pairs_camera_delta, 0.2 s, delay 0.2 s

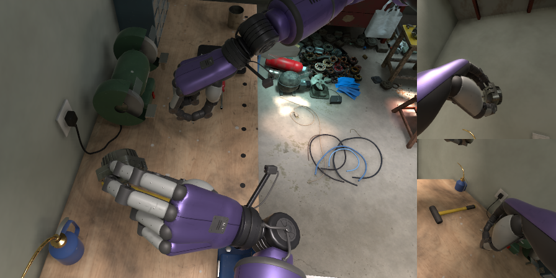R -56 -66 1048, -17 63 75, -97 4 -26, 0, tips 29 70 195, 32 93 198, 12 79 110, -18 75 98, -39 73 89. L -160 75 668, -89 -32 34, 32 10 94, 70, tips 26 -32 218, 41 -130 219, 11 -126 219, -18 -75 98, -39 -73 89. Camera 981, 3 -58 -81

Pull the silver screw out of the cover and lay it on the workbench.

R: position x=+20 y=+0 z=+86 rotation rx=-0.4 ry=+1.7 rz=+0.5 thumb thumb_x=+1 thumb_y=+6 thumb_z=-3 index index_x=+1 index_y=-5 index_z=-2 middle middle_x=+0 middle_y=+0 middle_z=+1 ring ring_x=+0 ring_y=+0 ring_z=-1 little little_x=+1 little_y=+0 little_z=+0 | L: position x=+0 y=+0 z=-1 rotation rx=+0.1 ry=-0.1 rz=+0.0 grip=-15 thumb thumb_x=+6 thumb_y=-51 thumb_z=-14 index index_x=-3 index_y=+27 index_z=-6 middle middle_x=+0 middle_y=+20 middle_z=-6 ring ring_x=-1 ring_y=-1 ring_z=+0 little little_x=+1 little_y=+1 little_z=+0
